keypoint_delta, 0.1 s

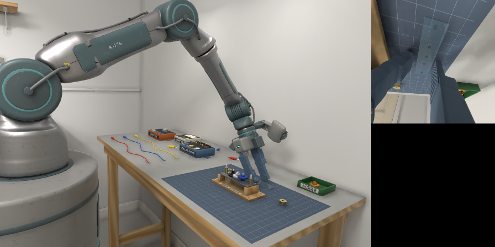R 279 320 827, 36 88 -31, 82 -15 55, 37. Base. Camera 344, 1 17 98, 100 -4 0

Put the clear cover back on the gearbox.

R499506499501501500501500500 B500500500
